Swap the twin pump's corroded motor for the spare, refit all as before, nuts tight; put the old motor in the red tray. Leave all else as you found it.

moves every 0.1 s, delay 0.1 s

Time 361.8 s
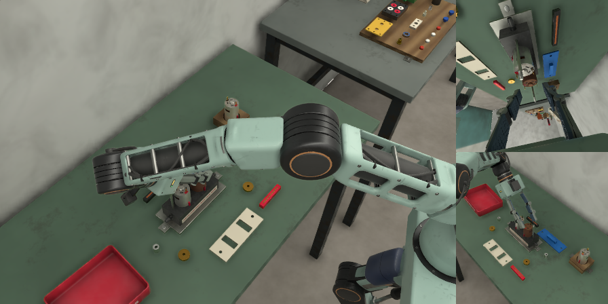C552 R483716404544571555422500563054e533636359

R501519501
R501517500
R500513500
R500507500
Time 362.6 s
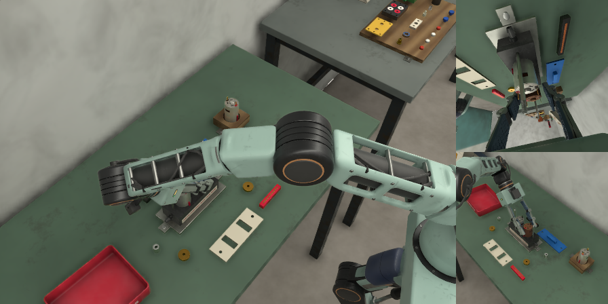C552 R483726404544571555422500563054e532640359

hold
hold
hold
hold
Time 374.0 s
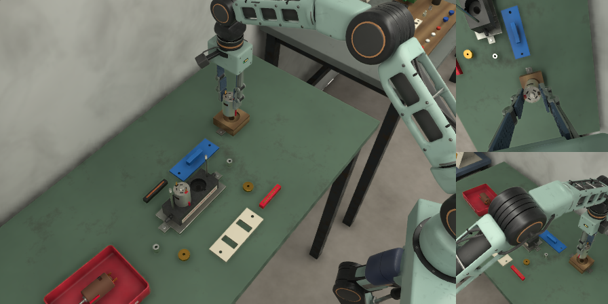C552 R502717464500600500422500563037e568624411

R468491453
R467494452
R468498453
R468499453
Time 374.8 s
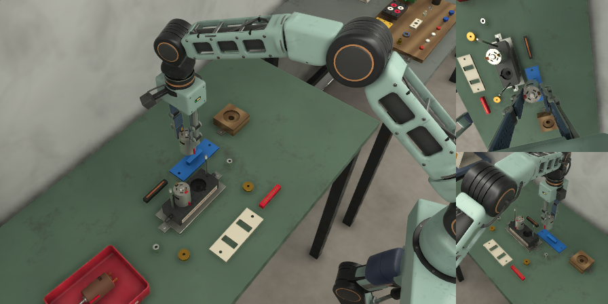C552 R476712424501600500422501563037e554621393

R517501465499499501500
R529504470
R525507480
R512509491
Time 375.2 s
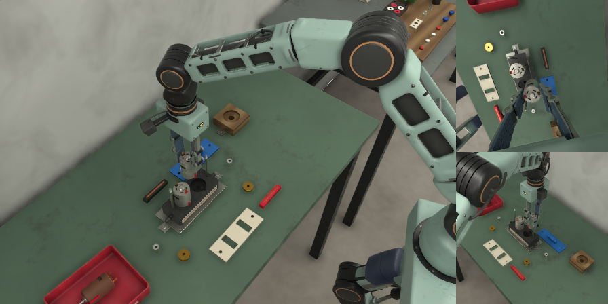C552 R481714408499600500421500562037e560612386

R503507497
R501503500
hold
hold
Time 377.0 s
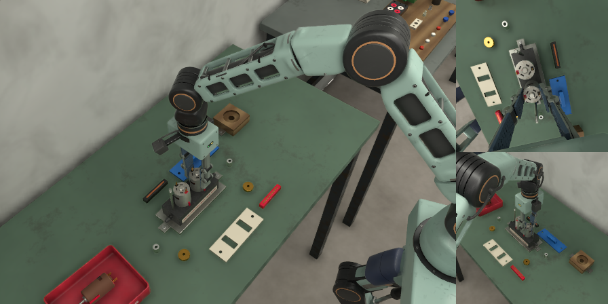C552 R484724406500600500422500562038e558613386

R500504500
hold
R500494500
R500487500
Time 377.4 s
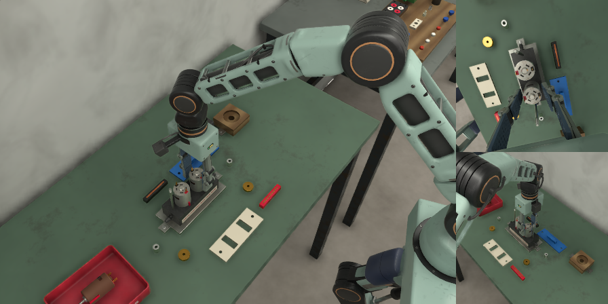C552 R484725405500600500422500562050e558613386

R500474500
R501459499
R502458497
R505470494
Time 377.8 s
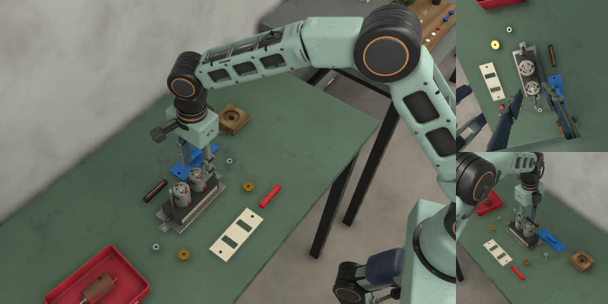C552 R484712405500600500422500562050e562609385

R511485487500500500516
R520495476
R528502466
R532508460
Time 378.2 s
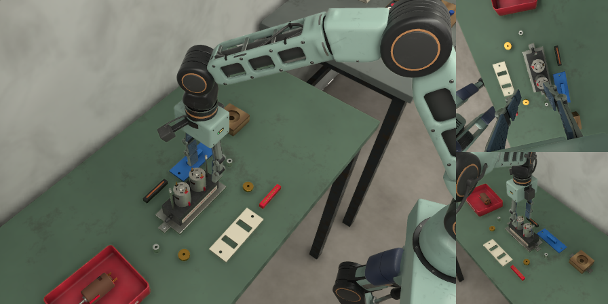C552 R491706397499600500422499562064e568602380

R533518460
R531529465
R524538473
R516546482
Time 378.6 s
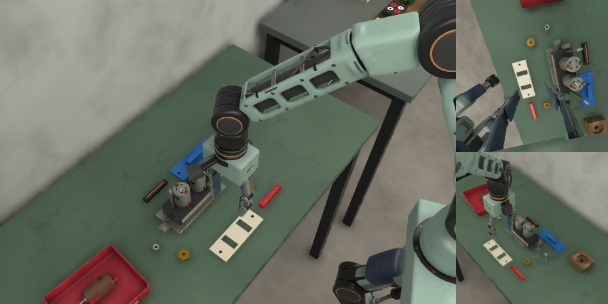C552 R505716381499600501422499562066e576596372

R509543489
R504531495
R501517499
R500507501
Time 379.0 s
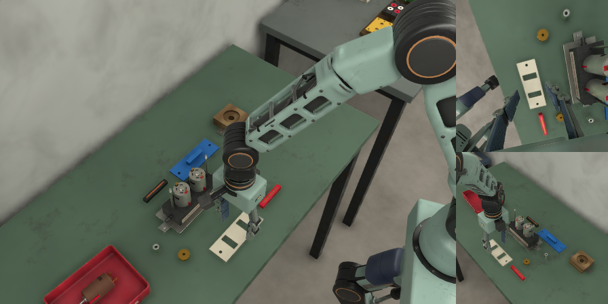C552 R508732377500600500422500562066e570599373

R499502501
hold
hold
R500507500
R500515501
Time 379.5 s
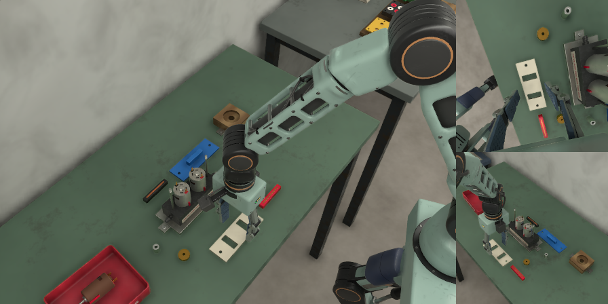C552 R508733377500600500422500562066e569600374

R500519501
R499517500
R500510499
R500503500500500500500
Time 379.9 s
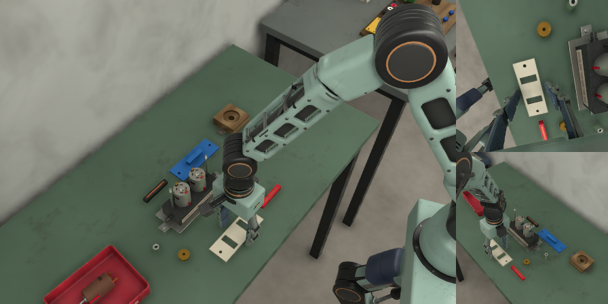C552 R508740378500600500422500562066e564603375

hold
R500500500500500500477
hold
hold
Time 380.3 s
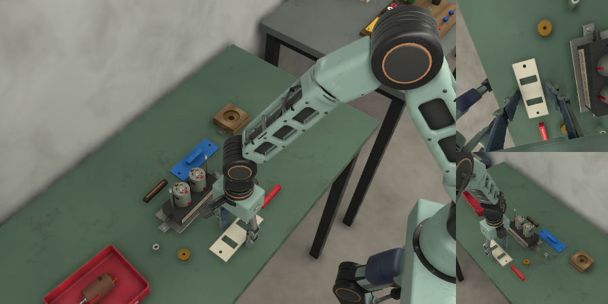C552 R508741378500600500422500562063e564604375

hold
hold
hold
hold
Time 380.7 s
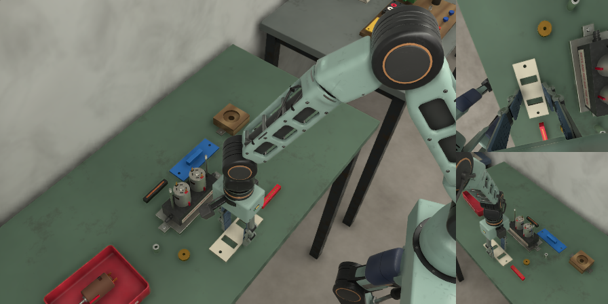C552 R508741377500600500422500562051e564604375

R500500500500500500490
hold
hold
hold
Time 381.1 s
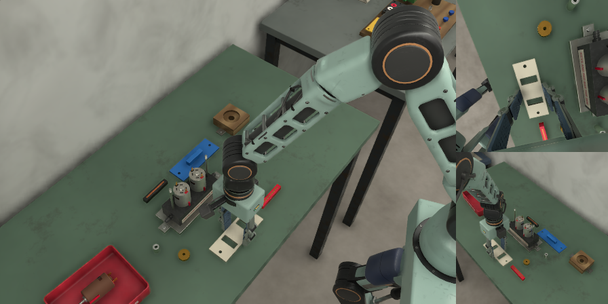C552 R508741377500600500422500562050e564604375

hold
R500493500
R500483501
R498469502
R496458503
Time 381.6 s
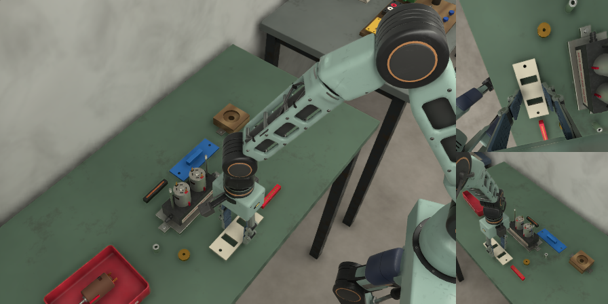C552 R508738378500600500422500562050e566602375

R492451506
R487452510
R479457517
R473464522
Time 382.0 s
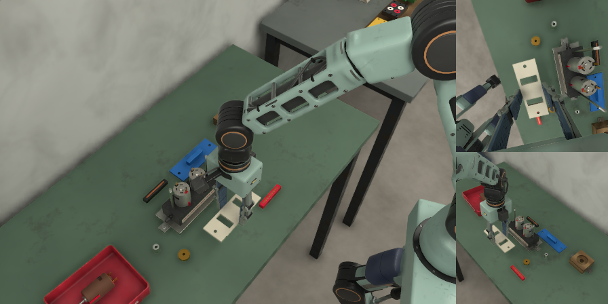C552 R504717380500600500422499562050e575596372

R466473527
R463481531
R463490532
R466497529
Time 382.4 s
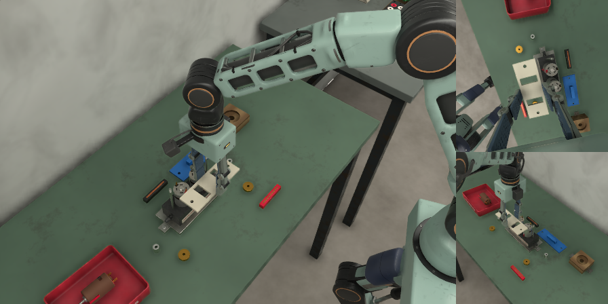C552 R490705391500600500422501562050e570600377

R476504518
R488507509
R496506503
R499503501
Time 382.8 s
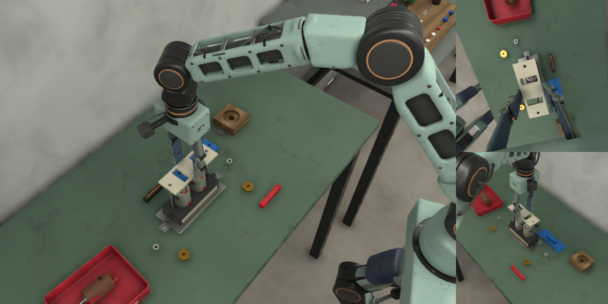C552 R480705400500600500422501562050e561608381

hold
hold
R500504500
R500509500
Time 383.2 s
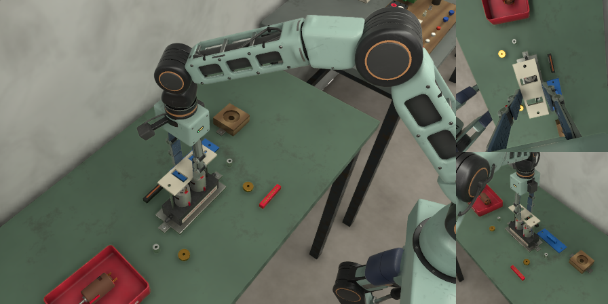C552 R480706400500600500422500562050e561608382

R500513500
R500515500
R500519500
R500521500
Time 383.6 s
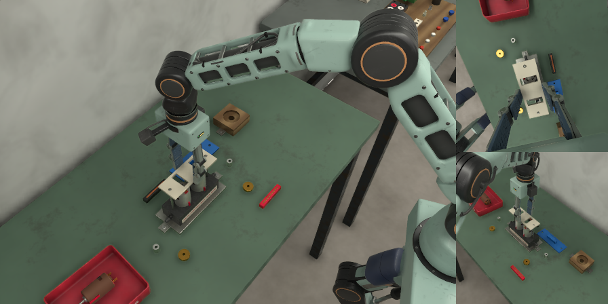C552 R480711400500600500422500562050e560610382

R500517500
R500511500e498505505
R500505500e499503504
hold
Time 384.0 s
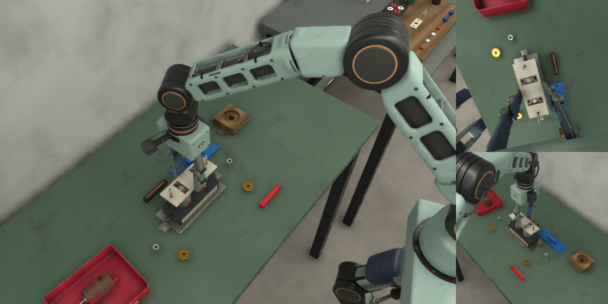C552 R479718400500600500422500562050e558612384

hold
hold
R500504500500500500512
hold
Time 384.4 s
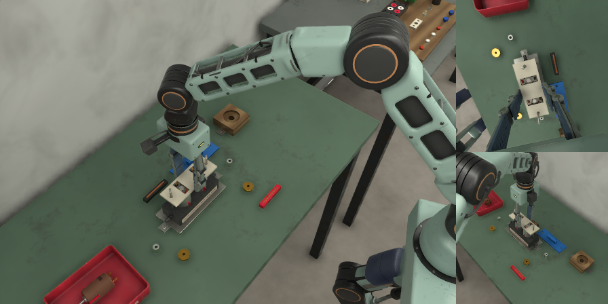C552 R479718400500600500422500562051e558612384

R500502500
hold
R500495500
R500489500
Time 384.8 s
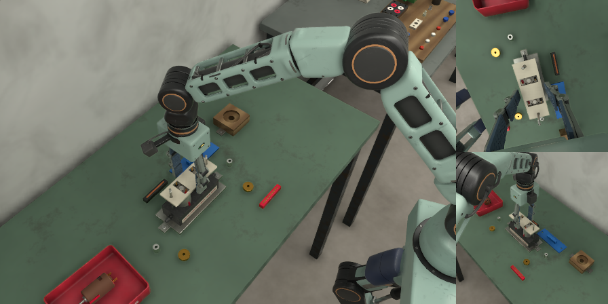C552 R480719400500600500422500562062e558613384

R499479500
R497470501
R492472503500500500464
R485484505
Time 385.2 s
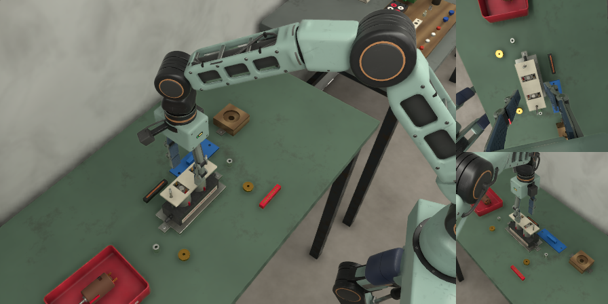C552 R478709401500600500422500562062e560610383

R474498507
R464510511
R462521512
R466533511
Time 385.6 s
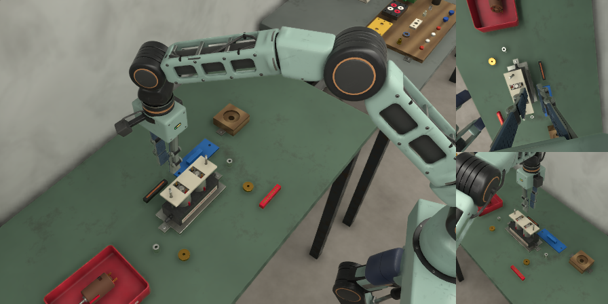C552 R466709404500600500422500562027e552619384

R475541507
R485545505
R492538503
R497526501
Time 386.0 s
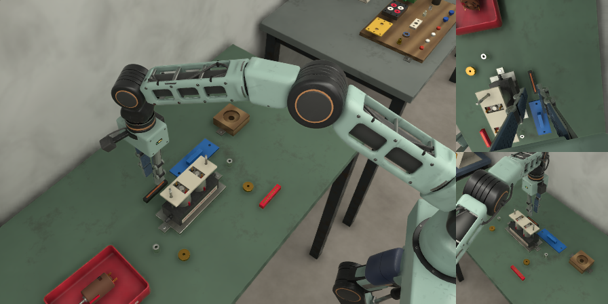C552 R457726407501600500422501562027e540637386

R499514500
R500506500
hold
hold
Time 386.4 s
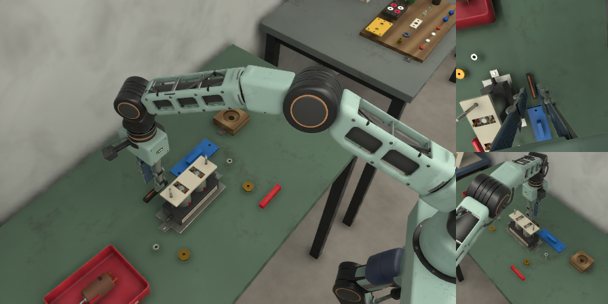C552 R456732407500600500422500562027e539641387

hold
R501508500
R501516500500499500500
R500519501
R499517501
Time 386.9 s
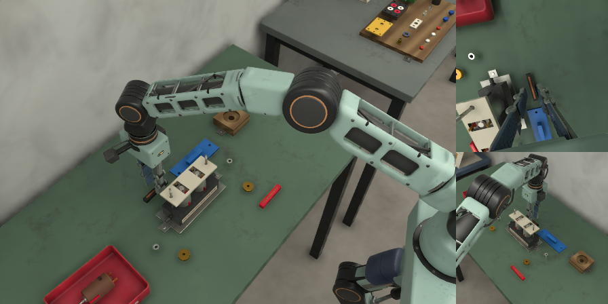C552 R457736407500600500422500562027e538642387

R500511500
hold
hold
R500499500500500500480
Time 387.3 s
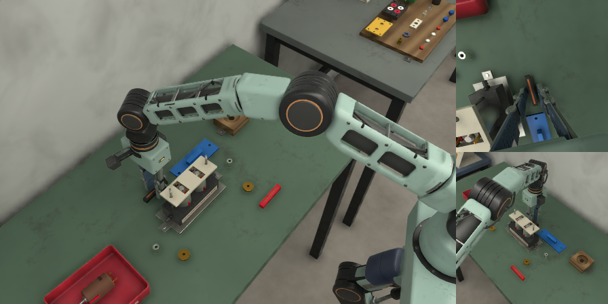C552 R456740408500600500421500562026e538644387

hold
hold
hold
hold
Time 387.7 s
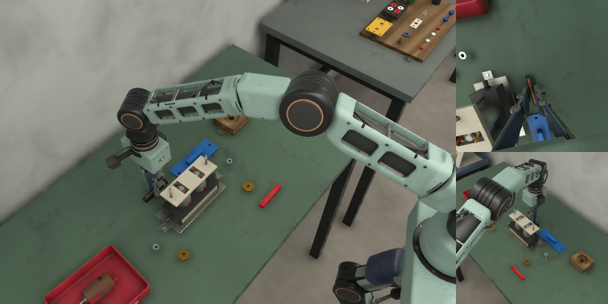C552 R456740408500600500421500562012e538644387

hold
hold
hold
R500493500
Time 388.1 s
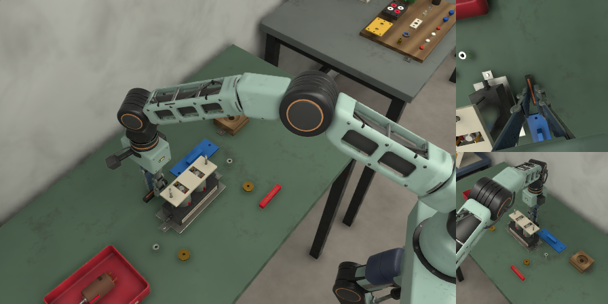C552 R456740408500600500421500562012e538644387

R500484500
R501470500
R503459499
R506453498
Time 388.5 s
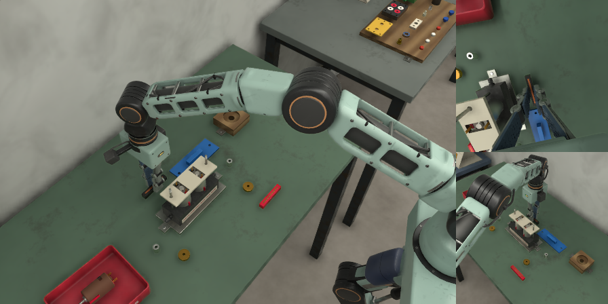C552 R456733408500600500421500562012e539640387

R511452497
R520455495500501499500
R528461494
R533473493
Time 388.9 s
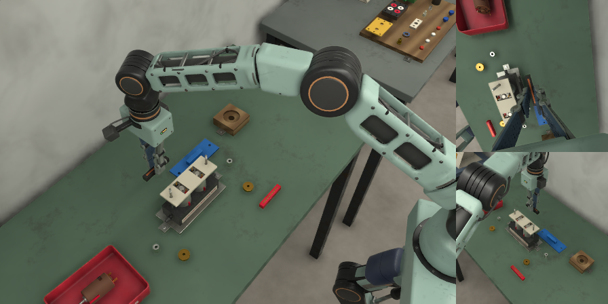C552 R462713406500600500422500562012e546627385

R534486493
R526502494499501499500
R515512496
R506517498
